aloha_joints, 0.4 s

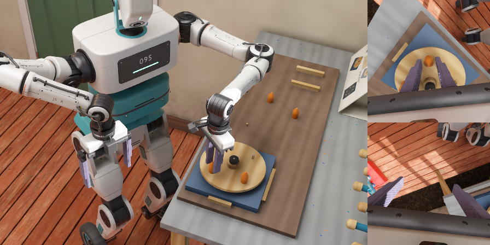R joints -22 128 28 125 120 -72 47, 350 -280 181, 0 0 -100, 0 100 0, 128. L joints 90 20 -88 91 -89 92 -28, 463 48 104, 0 0 -100, -99 16 0, 36. Torso joints 361. Base. Camera 1240 -733 1312, -56 47 -68, 61 79 4
[1.579, 0.342, -1.528, 1.587, -1.558, 1.613, -0.482, 0.28, -0.382, 2.238, 0.497, 2.184, 2.103, -1.251, 0.818, 1.00, 0.361, 0.000, 0.000, 0.000]

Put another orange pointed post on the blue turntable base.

[1.659, 0.430, -1.463, 1.636, -1.475, 1.705, -0.510, 0.30, -0.383, 2.241, 0.499, 2.184, 2.104, -1.251, 0.820, 1.00, 0.361, 0.000, 0.000, 0.000]
